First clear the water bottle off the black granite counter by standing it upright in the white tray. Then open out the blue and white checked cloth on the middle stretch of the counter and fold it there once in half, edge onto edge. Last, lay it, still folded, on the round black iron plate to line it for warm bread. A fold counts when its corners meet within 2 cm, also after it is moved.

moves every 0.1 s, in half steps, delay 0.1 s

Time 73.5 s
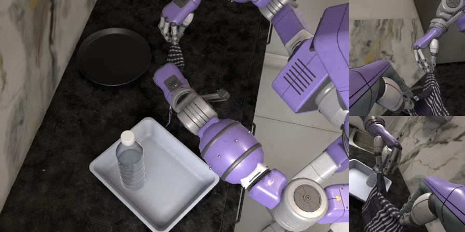C558 R505751472485598486427480435000t514537626i522550626m504550627r487547622e582755512 L504751437495585552558545432000t514463626i521448626m504450626r487453622e571732343

hold
hold
hold
hold
hold
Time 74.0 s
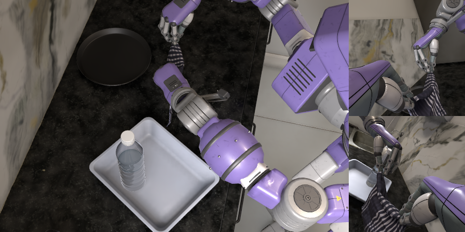C558 R505751472485598486427480435000t514537626i522550626m504550627r487547622e582755512 L504751437495585552558545432000t514463626i521448626m504450626r487453622e571732343

hold
hold
R500502500 L500502500
R500514500 L502512499
R503528501 L504526500
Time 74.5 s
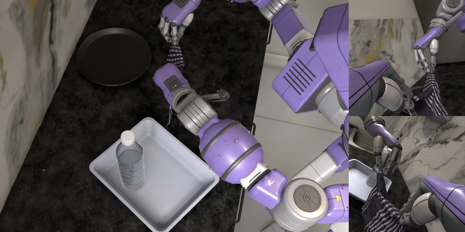C558 R505751472485598486427480435000t514537626i522550626m504550627r487547622e582755512 L504752437495585552558545432000t514463626i521448626m504450626r487453622e571732343

R511544503 L511542498497500499500
R521552504502500499500 L520548498495500499500
R539548503504496495500 L538546498487500498500
R554540501506492494500 L555538498481500500500
R562540498506490494500 L563538497480500498500
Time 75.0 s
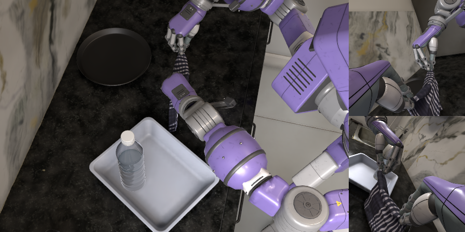C558 R511763472487599488427483433000t514537626i522550626m504550627r487547622e591761511 L511763436496589546559539429000t514463626i521448626m504450626r487453622e572734339

R564546499504490495500 L564544499480500498500e510466482
R564552499504490495500e566528489 L564552499482500497500e505494485
R564558499504490495500 L566558501484500496500e501514486
R566562498503488494500 L568562501485500498500
R563562497505488492500 L566562501485500498500
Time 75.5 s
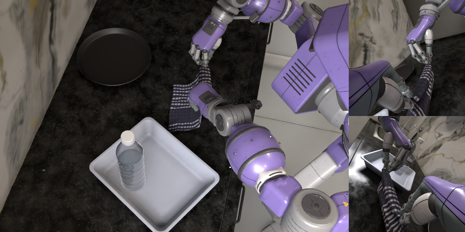C558 R531779472493599492434489425000t515537626i522550626m504549627r487547622e611770507 L531779435498596529559525423000t514463626i520448626m504450626r487453622e574727334

R562562498506488490500 L563562500485502495500e492596491
R561562497507486489500 L561562501486502492500e494638485
R560562495509486488500 L559564498486500492500e502610499
R556560497508488486500 L557560501487500494500e505578509
R548560499505490488500 L550558503488500491500e508578514
